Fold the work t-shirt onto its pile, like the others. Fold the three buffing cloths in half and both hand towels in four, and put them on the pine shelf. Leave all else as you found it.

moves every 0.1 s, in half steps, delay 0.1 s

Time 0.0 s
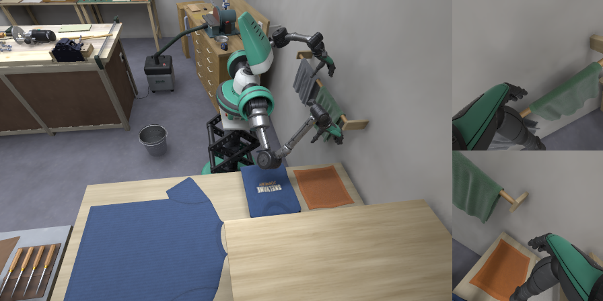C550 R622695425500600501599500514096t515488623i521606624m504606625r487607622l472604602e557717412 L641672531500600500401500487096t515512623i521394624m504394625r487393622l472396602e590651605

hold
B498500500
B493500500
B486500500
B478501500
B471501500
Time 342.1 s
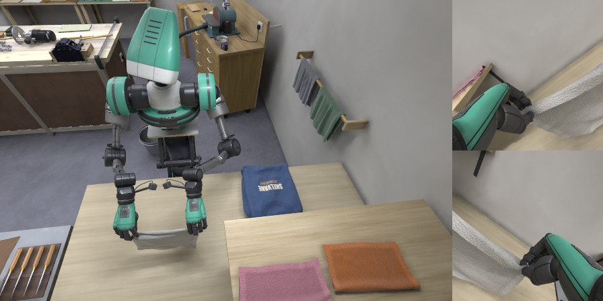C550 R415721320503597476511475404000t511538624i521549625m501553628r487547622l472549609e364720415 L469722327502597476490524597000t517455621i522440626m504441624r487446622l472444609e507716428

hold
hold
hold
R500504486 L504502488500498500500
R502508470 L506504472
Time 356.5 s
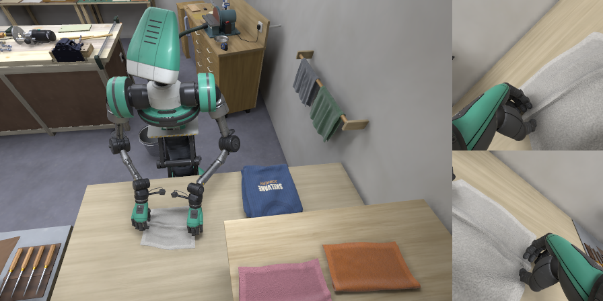C550 R406778355501600497495497400022t515531623i521567625m504568625r487569622l472570609e355735449 L462778350500600498504502600023t515471624i521433625m504433625r487432622l473429609e508728447

R499508503t500496501i500501500m500501500r500496500l500497500 L501506502t500499500i500501500m499500500r500505500l500506500
Rt501506499i499495499m500498500r500494500l500494500 Lt501490498i500506499m500503499r500506500
Rt501513497i499491498m500495499 L500508500t502480495i500511498m500506499
Rt502516496i499490498m500494499r500497500 Lt503475492i500513497m501507498
R499506498t502520493i500489497m500493498r500498500l501498500 Lt502480492i499511496m500506498r500502500l500502500
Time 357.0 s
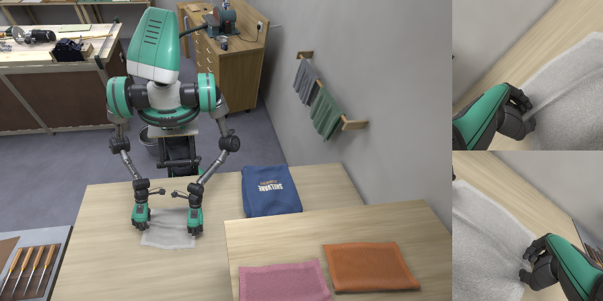C550 R406778355501600498495498400017t515533623i521564625m504567625r487563622l472565609e355735449 L462779350500600498504502600014t516465622i521436624m504435624r487437622l472435610e508728447

Rt501513495r500497500l500497500 Lt501488495i499509497m500505499r500503500l500503500
R500504500t500507498i500494499r500497500 Lt500493498i500507499m500504500
R501506502t500502499i500496499m500498500r500497500l500497500 L501506502t500496499i500506499m500503500r500502500l500502500
Rt500499501i500498500m500499501 L501506502500498500500t500499500i500505499r500502500l500502500
Rt499497501r500498500l500498500 L501508502t499501501i500503499m500502500r500502500l500503500
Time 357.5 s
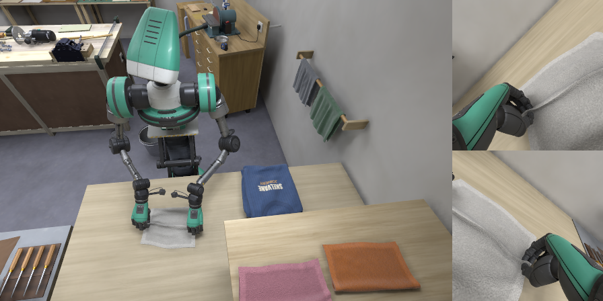C550 R406778355500600497495497400003t516542621i521559624m504562624r487559622l472561609e355735449 L462779350500600498504502600003t517457620i521439624m504438624r487440622l472438610e508728447

R500508500t499495502i500500501m500500501 L501508502502500499500t499504502i500502500m500501500
Rt499495502 Lt499505502i500501500
Rt499497501r500499500l500499500 Lt499500500i500502500m500501500r500501500
Rr500499500
R501508502t500502500i500498499m500499500 Lt500493498i500506499m500503500
Rt500507498i500495498m500497499r500499500 Lt501486495i500510497m500505499
Rt501515494i500491496m500495498 Lt502481492i500513496m500507498r500501500l500501500
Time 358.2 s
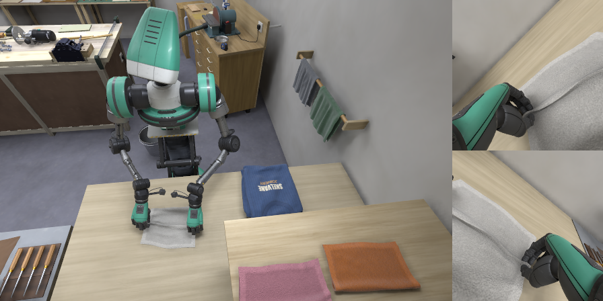C550 R406778355500600497495497400005t516539622i521558625m504561625r487557622l472559609e355735449 L462778350500600497504503600005t516460622i521440625m504439624r487443622l472441609e508729448

Rt502521490i499487495m500493497l500499500 L501508502t502480491i499513495m501507498
R498506501 Lt502480491i499513495r500502500l500502500
Li499514495m500507498
R498506501t503519491r500499500 Lt502480490m500508497r500502500
R500508500t503520491i500486495m501495498l501499500 Lt502479490l500501500
L503506501i500515495
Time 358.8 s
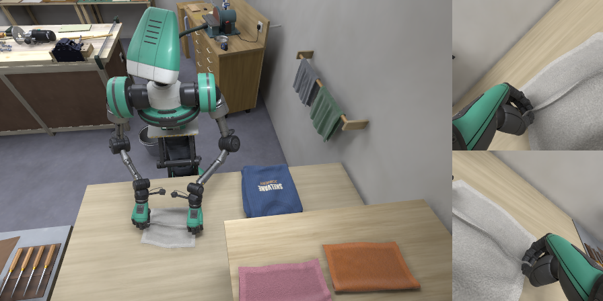C550 R406778355501600497495497400001t516542621i520558624m504558624r487555622l472558609e355735449 L462778350500600497504503600001t516457622i520441625m504441625r487446622l472443610e508729448

Rr500499500 Ll500501500
Rm500494499 Li499515494m501509497r500501500
Rm500494498r500499500l500499500 Lt502478490l500501500
Rt502521491i499485495 Li499515494
R498500501t502521490r500499500 L501500502
R498488501m500494498 L500486500t502478489i499516494r500501500l500501500
R499470498t503522490i500484494m500493498r500498500l500499500 L502466499500500500500m500509496
R501448494498498501500 L502444499497498499500
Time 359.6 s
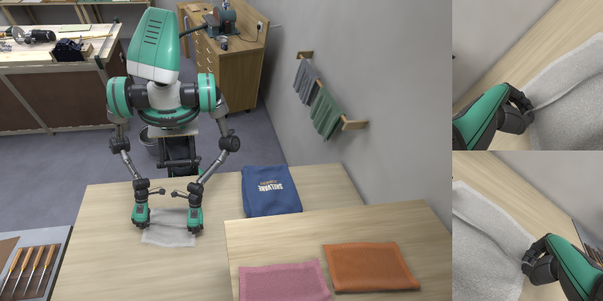C550 R406777355500600498495498400000t515543622i520558625m504557624r487554622l473556609e355735449 L462777350500600498504502600001t517457622i521441625m504441625r487447622l472445610e508728448

R503436493497496502500t503523489i500483493l500498500 L502434499496496501500t502477489m500509496
R504432492496494501500m501493497r500499500 L503432498496496501500
R505434489496494501500 L507434496496496501500
R506434484496496501500 L507436496496496501500
R508436483494496499500 L508436495496494501500
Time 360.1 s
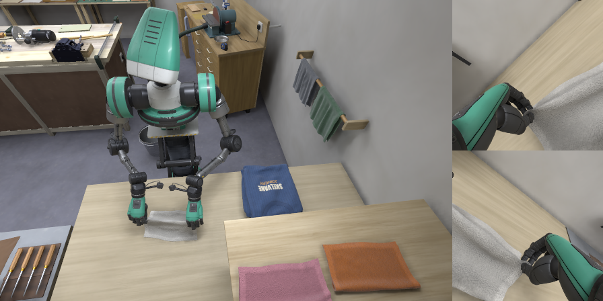C550 R406761353500600494498494400000t517543622i522558625m504556625r487552622l473554609e354734445 L463760349500600494501506600001t516457622i520441625m504442625r487448622l472445609e511727446

R508436480494494499500 L508436495496494501500
R508436480496494501500 L508436495493496500500
R510436482493494500500 L508436495490496499500
R508436480490494499500 L508438495489494498500e510488486
R508438480487494499500 L507438493489494498500
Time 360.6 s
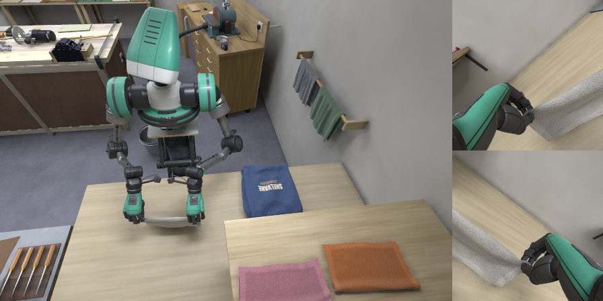C550 R409743347500599489503489401000t517543622i522558625m505556625r487552622l473554609e356732437 L465743347500599488496512599001t516457622i520441625m504442625r487448622l472445609e512725443

R509438477487494499500e499486469 L509438492490496499500
R510438475487496499500 L509438492490496499500m501510496
R509440473487496499500 L511440491487494499500
R511442473489494498500 L511442491487494499500
R511448476490494499500 L508448490490496499500r500501500l501501500
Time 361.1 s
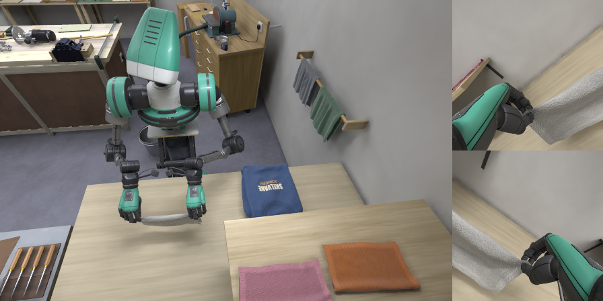C550 R411726340502597477508477403000t517543622i522558625m505556625r487552622l473554609e358728428 L468726344503597477491523597001t516457622i520441625m504441626r487448622l472445609e513722439

R508460480493496500500 L504458492493498500500
R503476486494498499500 L504474495496498501500
R501488494
Li500517493
hold
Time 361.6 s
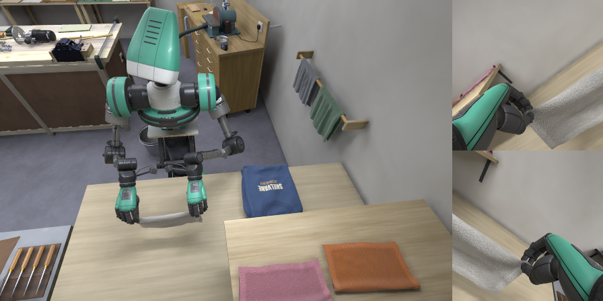C550 R413717336504596472511471405000t517543622i522558625m505556625r487552622l473554609e359726423 L469717342503596471489529595001t516457622i520441625m504441626r487448622l473446609e513720437

hold
hold
hold
hold
hold
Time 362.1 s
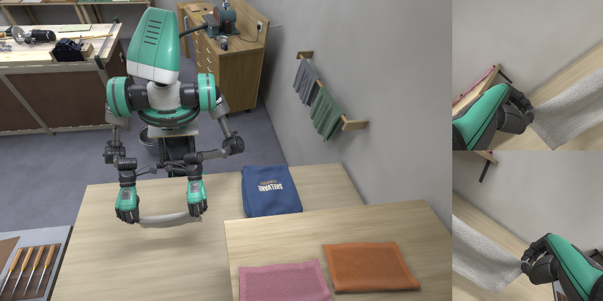C550 R413717336504596472511471405000t517543622i522558625m505556625r487552622l473554609e359726423 L469717342503596471489529595001t516457622i521441625m504441626r487448622l473446609e513720437

R500498500 L501496502
R500488500e504490502 L501486502e492494503
R498472501e509478506 L500472500e483484507
R498458501e513464508 L498460501e481470508
R501452502e514458507 L499452503e481464508
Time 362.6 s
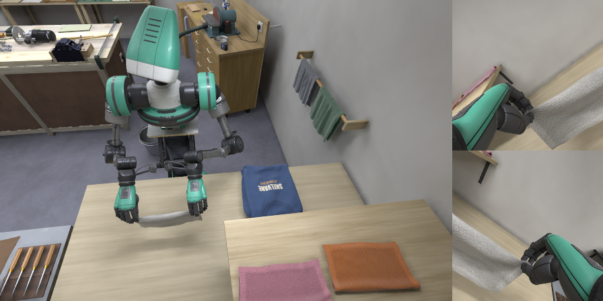C550 R413714336504596471511471405000t517543622i522558625m505556625r487552622l473554609e360724424 L469714342503596471489529595001t516457622i521441625m504441626r487448622l473446609e511718437

R501448502498500501500e512454504 L499446503499500498500e482460505
R501454502e509456506 L500454500e484462505
R500458500e509458506 L502458499e487462506
R499460498e506458506 L500460500e490462507
R500462500e506458506 L500462500e490462507
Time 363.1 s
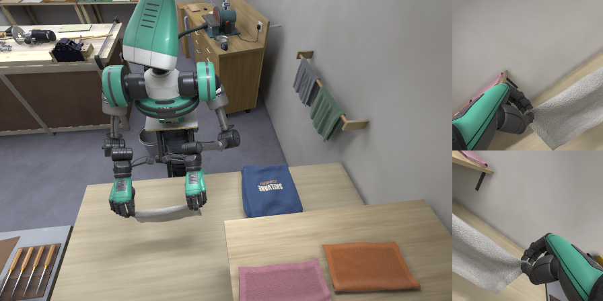C550 R413701336504596471511471405000t517544622i522558625m505556625r487552622l473554609e364712425 L469700342504596471489529595001t516457622i521441625m504441626r487448622l473446609e507708438

R501464502e506460506 L500464500e490462507
R500462500e506460506 L500462500e491462504
R500462500e508460504 L500460500e491462504
R500462500e508460504 L500462500e489464505
R498464501e508462504 L500464500e487466506
